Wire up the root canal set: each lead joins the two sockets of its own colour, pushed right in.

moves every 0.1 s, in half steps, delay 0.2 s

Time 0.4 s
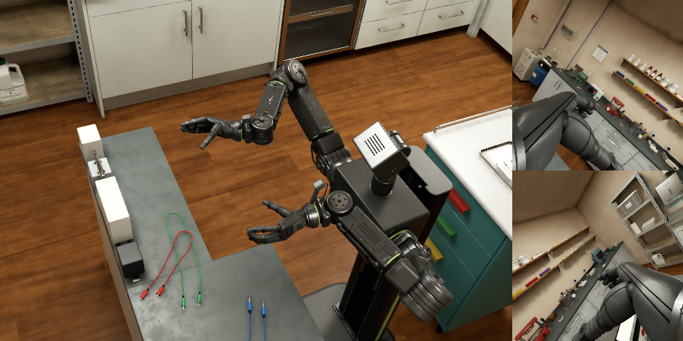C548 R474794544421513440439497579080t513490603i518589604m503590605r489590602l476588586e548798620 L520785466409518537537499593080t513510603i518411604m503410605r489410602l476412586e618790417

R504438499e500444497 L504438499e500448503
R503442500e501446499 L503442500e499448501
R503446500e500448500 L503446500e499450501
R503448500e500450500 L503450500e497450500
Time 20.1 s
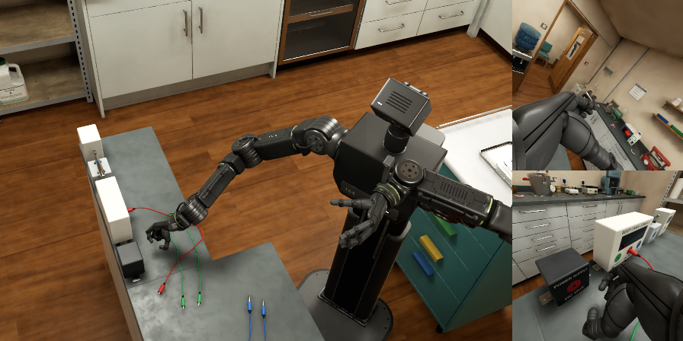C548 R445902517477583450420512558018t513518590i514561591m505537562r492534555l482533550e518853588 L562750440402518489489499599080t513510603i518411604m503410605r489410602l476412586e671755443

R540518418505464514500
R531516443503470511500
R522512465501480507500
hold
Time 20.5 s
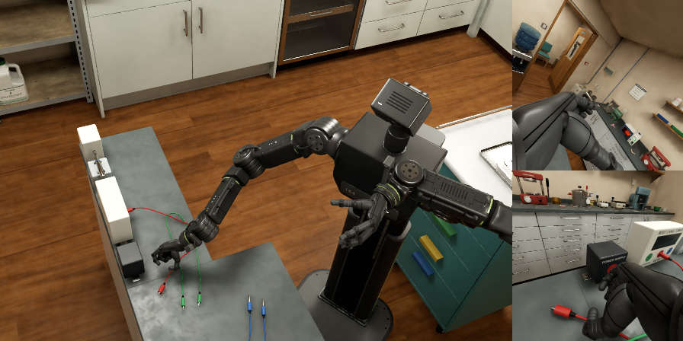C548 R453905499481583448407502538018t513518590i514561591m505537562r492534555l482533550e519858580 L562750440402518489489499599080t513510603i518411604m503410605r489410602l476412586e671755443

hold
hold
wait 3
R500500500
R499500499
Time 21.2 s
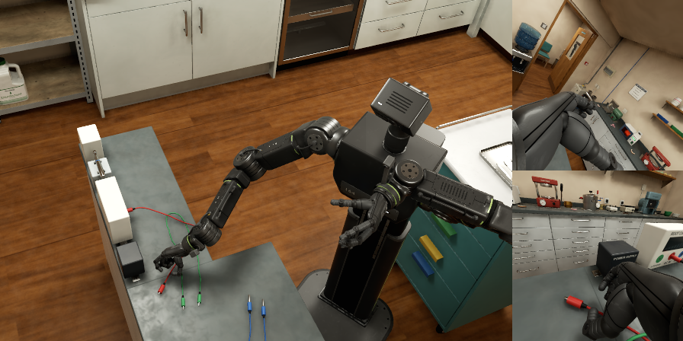C548 R455907496483583447405500531018t513518590i514561591m505537562r492534555l482533550e520859579 L562750440402518489489499599080t513510603i518411604m503410605r489410602l476412586e672755443

hold
hold
hold
R495514486t501502500i500498500e498504477
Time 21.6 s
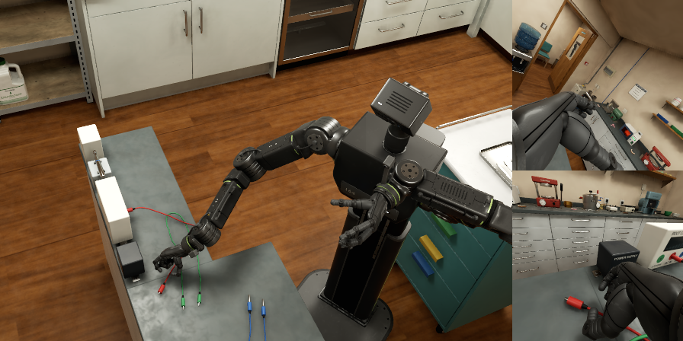C548 R454907496483583447405500531018t513518590i514561591m505537562r492534555l482533550e520859578 L562750440402518489489499599080t513510603i518411604m503410605r489410602l476412586e672755443

R487532469499500501500t501504500i500495500e500510453
R484544460
R487542463t501503500i501495500
R492536477t500502500i500495500
R499526490t500502500i500495500
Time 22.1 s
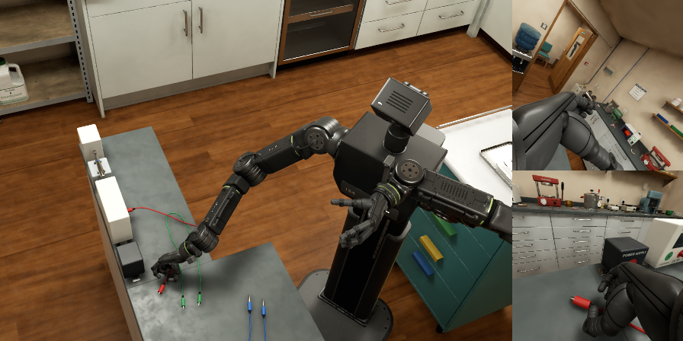C548 R452912492482583447405500531013t514521590i514557591m505537562r492534555l482533550e520861572 L562750440402518489489499599080t513510603i518411604m503410605r489410602l476412586e672755443

R501514499t500502500i500495500
Rt500503500i500495500
Rt500503500i500495500
Rt500503500i500495500
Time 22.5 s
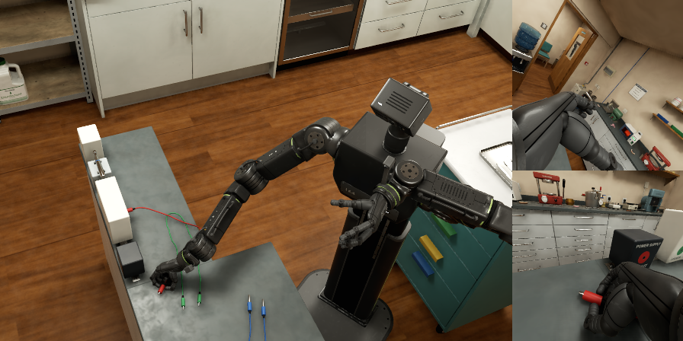C548 R451917488482583447405500531008t514524590i515552591m505537562r492534555l482533550e521862567 L562750440402518489489499599080t513510603i518411604m503410605r489410602l476412586e672755443

Rt501504498i501495497
Rt502515493i503486491m500500498r500500498l500500498
Rt503523485i505479483m500500497
R501496501t503525484i505478482r500500498l501500498
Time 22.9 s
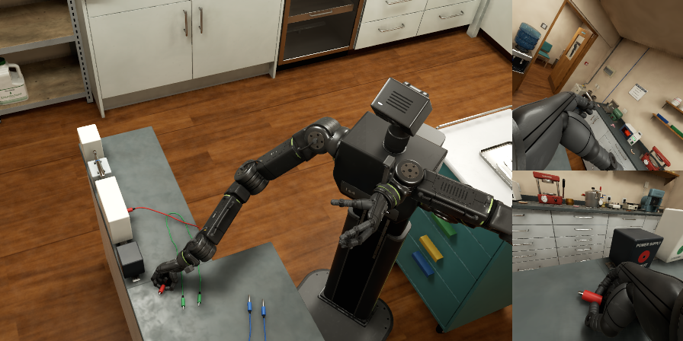C548 R451917488482583447405500531004t514526590i515548592m505537562r492534555l482533550e521862566 L562750440402518489489499599080t513510603i518411604m503410605r489410602l476412586e672755443

R501482507496506496500m500500497r500500498l501501498
R500468514492514488500r500500498
R498454524488522481500t504524484i505478482m500500497r500500498l500500498
R495448532484528477500r500500498l500500498
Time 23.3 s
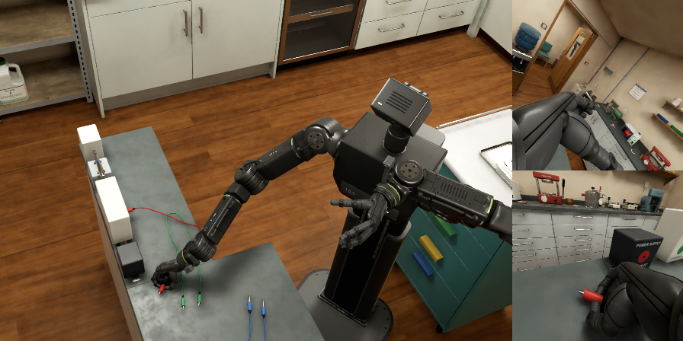C548 R451917488482583447405500532002t514528590i516547591m505537559r492534553l482533548e521862567 L562750440402518489489499599080t513510603i518411604m503410605r489410602l476412586e672755443

R495452541481532474500
R497460544481532471500m500500498r500500498l500501498
R497470547481532471500
R496478548482532473500m500500498r500501498e494488525
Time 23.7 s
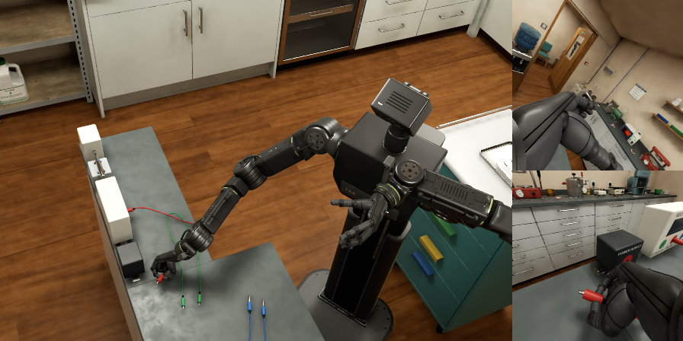C548 R450909494484580442413516546001t514528590i516547591m505537556r492534550l482534545e520861571 L562750440402518489489499599080t513510603i518411604m503410605r489410602l476412586e672755443

R493488551482532473500
R493494551482532473500
R493500551482532473500m500501499r500501499l500501499
R490504548482532473500
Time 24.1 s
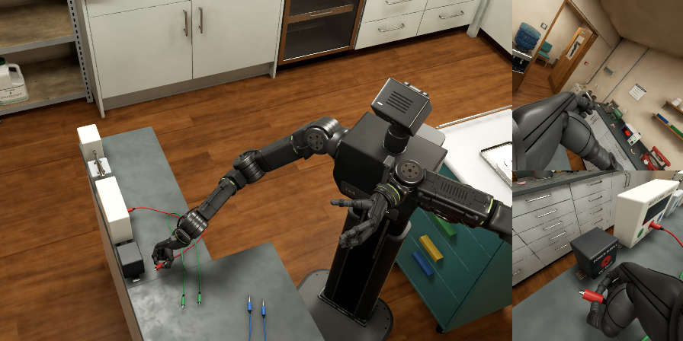C548 R449904502485575436428536559001t514528590i516547591m506537554r492535548l482534544e519859576 L562750440402518489489499599080t513510603i518411604m503410605r489410602l476412586e672755443

R488510545482532473500
R486512541481532474500
R485514536481532474500
R484516529482530475500
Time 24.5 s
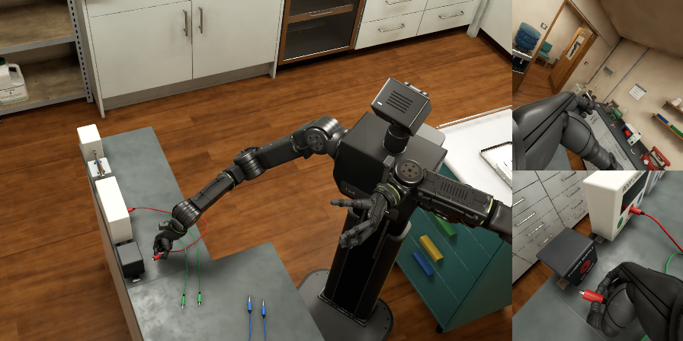C548 R447905510485570431448554566002t514528590i516547591m505538553r492536547l482535543e520859579 L562750440402518489489499599080t513510603i518411604m503410605r489410602l476412586e672755443

R484514521486524480500
R487510512491518484500
hold
R500500503
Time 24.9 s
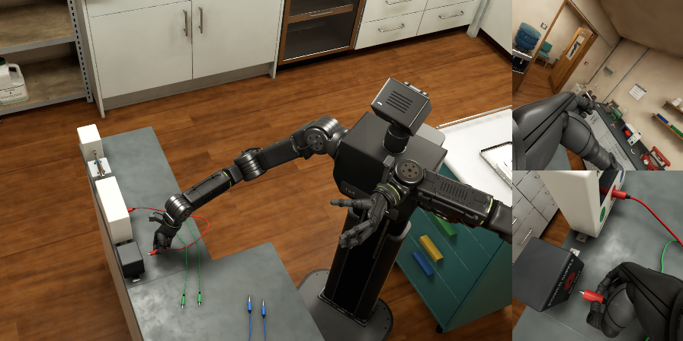C548 R444908515482565426468567567002t514528590i516547591m505538553r492536547l482535543e520859577 L562750440402518489489499599080t513510603i518411604m503410605r489410602l476412586e672755443

hold
R504498502500500500500
hold
R500498500
R493500496503500494500
R486500491505498490500
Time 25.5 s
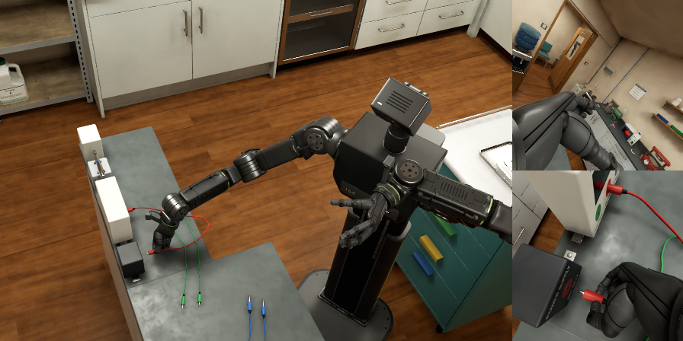C548 R443909516482564425475570567002t514528590i516547591m505538553r492536547l482535543e519859576 L562750440402518489489499599080t513510603i518411604m503410605r489410602l476412586e672755443

R482498490505498490500
R482496490
R483496491
R486496491
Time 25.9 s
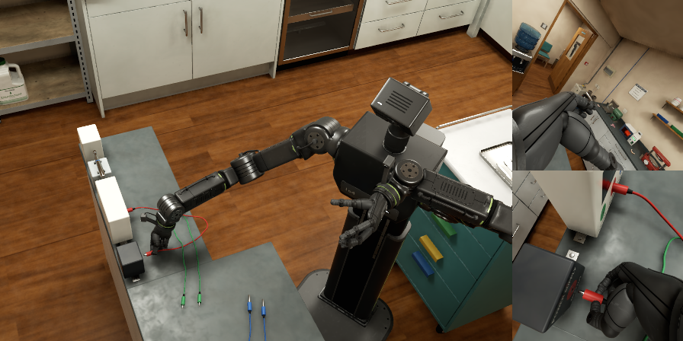C548 R440909515485566427478570568002t514528590i516547591m505538553r492536547l482535543e517857572 L562750440402518489489499599080t513510603i518411604m503410605r489410602l476412586e672755443

R492496494
hold
hold
hold
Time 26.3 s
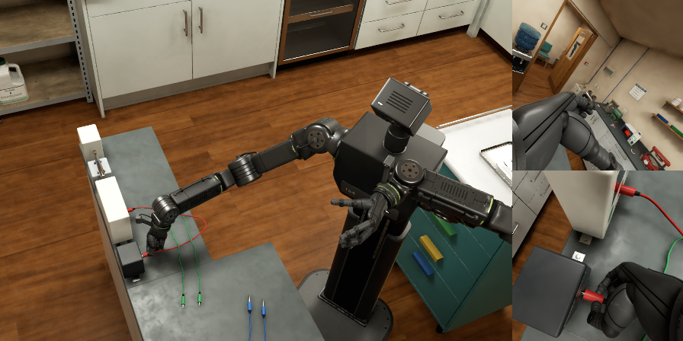C548 R438909514486567427479570568001t513528590i516548591m505538553r492536547l482535543e515856568 L562750440402518489489499599080t513510603i518411604m503410605r489410602l476412586e672755443

R492496494
R488496490
R483494488
R481494488
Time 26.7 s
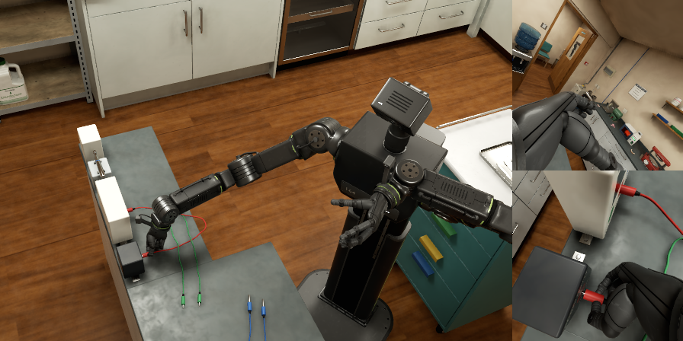C548 R438909514486567427479570568001t513529590i516548591m505538553r492536547l482535543e514856567 L562750440402518489489499599080t513510603i518411604m503410605r489410602l476412586e671755443

R485494490
hold
hold
hold
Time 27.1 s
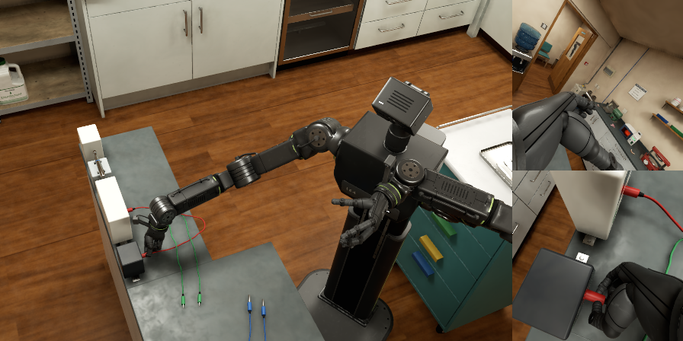C548 R436909513486567427479570568001t512529589i515548591m505538553r492536547l482535543e513854564 L563750440402518489489499599080t513510603i518411604m503410605r489410602l476412586e671755443

R496498498t505517490i504481488
R503498503t502506497i502492497
R506498503t500499500i500499500
Rt500499500i500501500
